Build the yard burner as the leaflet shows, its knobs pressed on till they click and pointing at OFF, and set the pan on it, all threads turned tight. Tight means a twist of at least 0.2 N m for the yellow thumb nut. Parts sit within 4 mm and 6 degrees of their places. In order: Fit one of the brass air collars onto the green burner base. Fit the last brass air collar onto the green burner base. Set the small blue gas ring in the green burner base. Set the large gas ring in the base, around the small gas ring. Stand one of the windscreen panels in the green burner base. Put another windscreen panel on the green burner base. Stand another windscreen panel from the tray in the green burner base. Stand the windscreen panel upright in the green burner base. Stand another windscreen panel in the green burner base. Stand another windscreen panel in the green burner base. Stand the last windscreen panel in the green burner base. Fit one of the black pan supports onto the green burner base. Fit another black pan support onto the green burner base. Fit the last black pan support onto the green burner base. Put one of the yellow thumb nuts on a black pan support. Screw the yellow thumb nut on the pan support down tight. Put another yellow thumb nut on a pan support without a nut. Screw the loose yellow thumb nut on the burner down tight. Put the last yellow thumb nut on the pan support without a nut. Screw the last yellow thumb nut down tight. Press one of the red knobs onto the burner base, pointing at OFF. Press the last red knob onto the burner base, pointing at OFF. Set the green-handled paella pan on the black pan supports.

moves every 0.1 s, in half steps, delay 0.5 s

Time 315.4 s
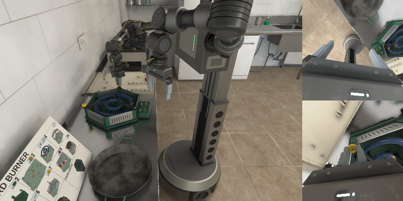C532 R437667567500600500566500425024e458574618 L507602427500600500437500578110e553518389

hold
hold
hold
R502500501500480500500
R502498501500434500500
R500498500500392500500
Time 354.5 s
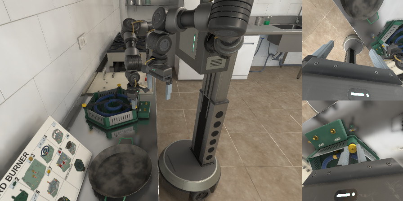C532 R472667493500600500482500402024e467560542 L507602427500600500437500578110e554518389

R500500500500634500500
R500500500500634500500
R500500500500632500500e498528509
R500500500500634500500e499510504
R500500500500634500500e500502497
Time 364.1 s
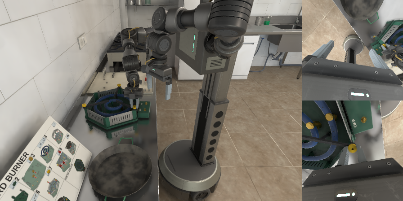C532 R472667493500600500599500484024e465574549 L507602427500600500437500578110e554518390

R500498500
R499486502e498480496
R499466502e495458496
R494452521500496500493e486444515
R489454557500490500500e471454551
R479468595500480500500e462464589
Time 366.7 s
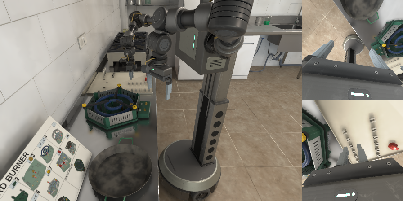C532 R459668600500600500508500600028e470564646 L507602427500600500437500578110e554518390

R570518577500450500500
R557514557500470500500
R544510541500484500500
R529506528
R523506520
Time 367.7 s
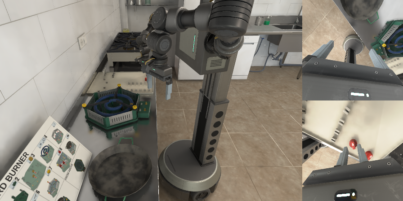C532 R485675638499600500429500570028e510568679 L507602427500600500437500578110e554518390

hold
hold
hold
R499518502
R499538502501502498500
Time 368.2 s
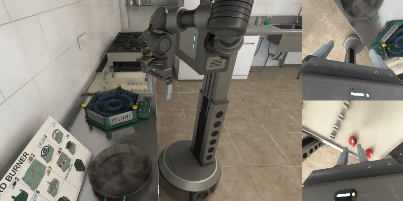C532 R487676640499600500429500570028e513567680 L507602427500600500437500578110e554518390

R499550502
R497552500
R497542500
R500530500
R502516501
R503506500
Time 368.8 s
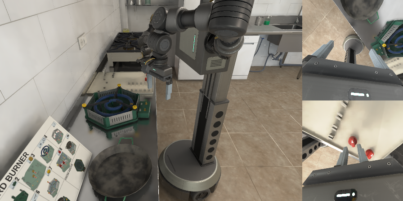C532 R487679640500600500429500570028e511568679 L508602427500600500437500578110e554518390

hold
R498498499500500500472
hold
R500500500
hold
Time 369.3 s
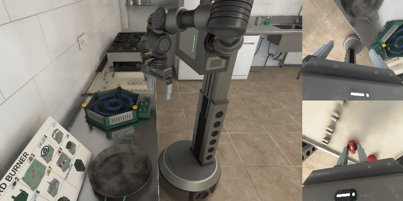C532 R487688640500600500429500571028e505572676 L507602427500600500437500578110e554518390

hold
hold
hold
hold
R500476500
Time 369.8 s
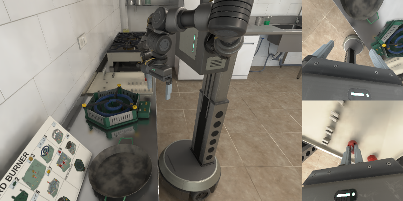C532 R487688640500600500429500571011e505572676 L507602427500600500437500578110e554518390

R498450499
R493418492500502500500
R483402479500506500500
R458400453500510500500
R435414427500514500500
R412440407501518498500
R402462394501520498500
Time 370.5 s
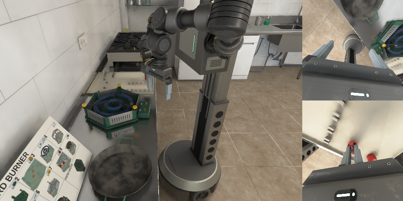C532 R487684640500600500429500571011e508570678 L507602427500600500437500578110e554518390

R402482389501520498500
R408492384500520500500
R426498377499520502500
R441500366499522502500
R466500360500522500500e409506379
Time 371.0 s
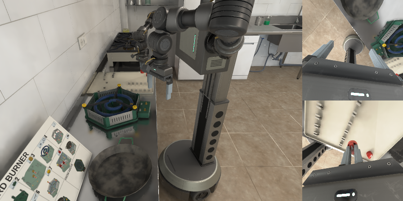C532 R476663628500600500436500577011e502566675 L508602427500600500437500578110e554518390

R485498352500522500500e417492372
R508498355499522502500e429488369
R527500357499524502500
R546500361500524500500e451494364
R557500364500526500500e460494358
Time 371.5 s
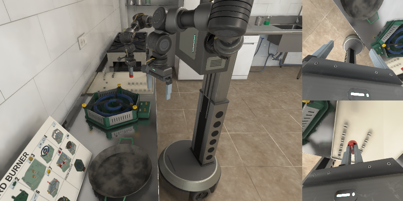C532 R456661599501600500451500587011e474568650 L507602427500600500437500578110e554518390

R565498370500526500500e472496360
R570498370500528500500e483496355
R573500372500530500500e494492351
R573498372500532500500e506496348
R574502375500532500500e517510357
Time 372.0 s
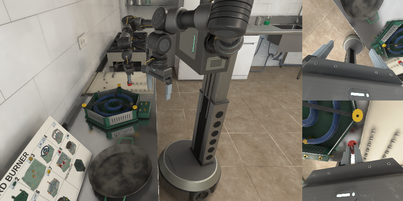C532 R459661563500600500468500595011e457567618 L507602427500600500437500578110e554518390

R570504383498528499500e527502364
R560512400497520500500e532498380
R547516420499512502500e530504409
R532522446e524518440
R521526466e517520462
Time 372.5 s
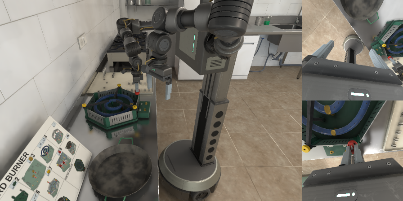C532 R476661532500600501492499600011e454566581 L507602427500600500437500578110e554518390

R511526483
R505520491
R502514497
R501510498
hold
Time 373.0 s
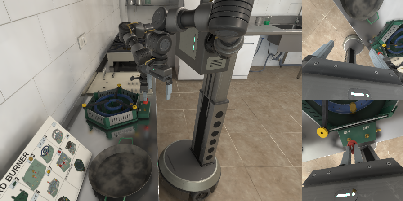C532 R489664509500600500507500600011e461568555 L507602427500600500437500578110e554518390

R500504500
hold
hold
hold
hold
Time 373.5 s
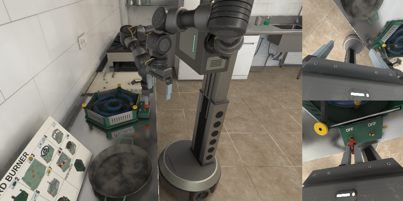C532 R491669506500600500507500600011e463571552 L507602427500600500437500578110e554518390

hold
R492506501500500497500
R483510502
R482514504500502497500
R489514501
R496510502
hold
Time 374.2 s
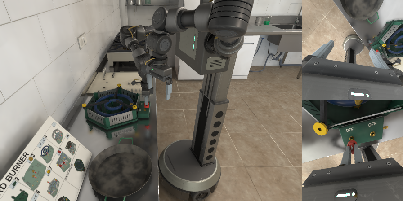C532 R491669506500600500507500600011e463572552 L507602427500600500437500578110e554518390

hold
R500500500
hold
R500502500
R500504500
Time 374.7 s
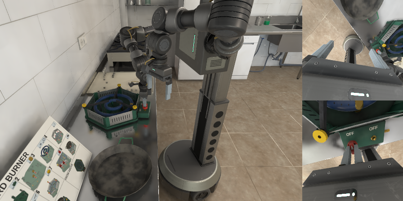C532 R488672507502600500508500600011e462574554 L507602427500600500437500578110e554518390

R500508500
R500508500
R502508501
R502508501
R500510500
R500510500
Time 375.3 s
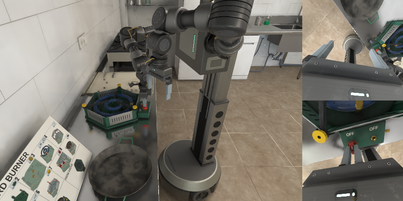C532 R488673507502600500508500600011e462574554 L507602427500600500437500578110e554518390

R500508500
R500508500
R500506500
hold
hold
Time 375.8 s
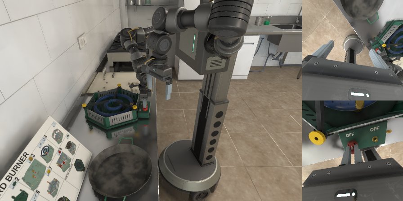C532 R488675507501600500508500600011e463576553 L507602427500600500437500578110e554518390

hold
R500512500
R502516501
R502522501
R502528501
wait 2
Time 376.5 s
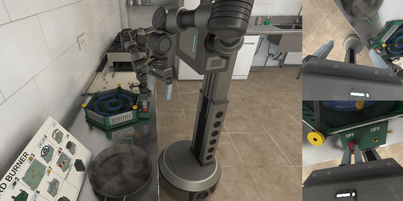C532 R488676507501600500508500600011e463577553 L508602427500600500437500578110e554518390

R502520501
R502514501
R502508501
R502502501
R502500501
R502498501
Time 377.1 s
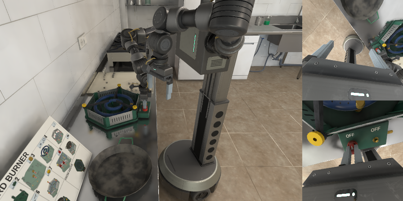C532 R488676507501600500508500600011e463577553 L508602428500600500437500578110e554518390

hold
hold
hold
R502498501500498500513
hold
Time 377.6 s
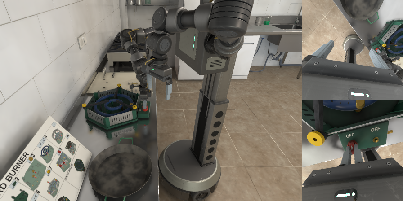C532 R488676507501600500508500600011e463577553 L507602427500600500437500578110e554519390

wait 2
R500488500
R499466502
R489450517500500500504
R475450549
R458464584e466458587
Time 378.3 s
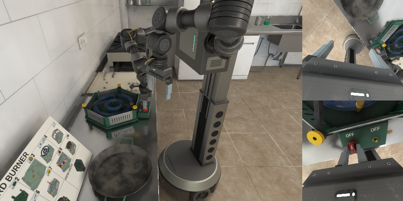C532 R488676507501600500507500600024e463577553 L507602427500600500437500578110e554518390

R443482610501498498500
R435496624501496498500
R435504627500494500500
R436506625500494500500
R436506625500494500500e497488634
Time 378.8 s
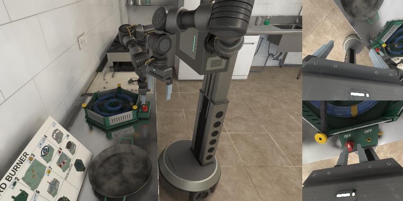C532 R485667512501600500507500600028e460571558 L508602427500600500437500578110e554518390

R438506626500494500500e507486632
R440506630500494500500e515484631
R446506632500494500500
R455508634502494501500
R466508636500494500500e544506630 Le501500498
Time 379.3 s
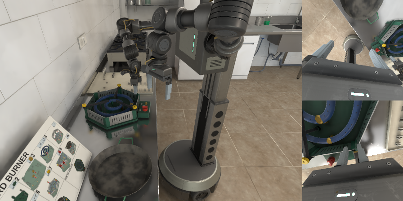C532 R469667541501600500503500600028e454566588 L507602427500600500437500578110e554518390

R478508640500492500500e555514628
R491506639500492500500e563506624
R504506642502492501500e571502618
R519506639502494501500e584510618
R535508635502494501500
